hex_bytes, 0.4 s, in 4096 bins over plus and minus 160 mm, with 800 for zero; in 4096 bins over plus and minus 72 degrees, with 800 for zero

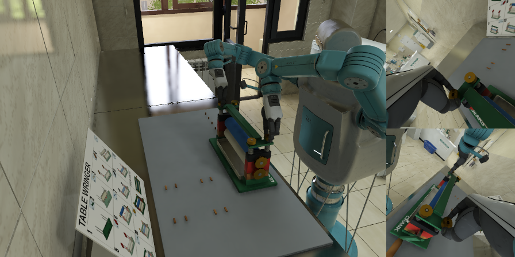R 106 498 1081, 0 100 1, 10 1 -100, 12, tips 14 29 124, 15 67 125, 6 43 73. L 241 498 805, 1 100 0, -10 0 100, 12, tips 16 -28 124, 15 -66 125, 7 -44 72. Base. Camera 713, -1 50 87, 100 2 0

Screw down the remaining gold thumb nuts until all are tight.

8017F68038087FFD14FFF8118467E480A7AD7E28008017DE8038038058007F9D13FFF7FF7ED7FA8048107FD8017FD7E0800800800
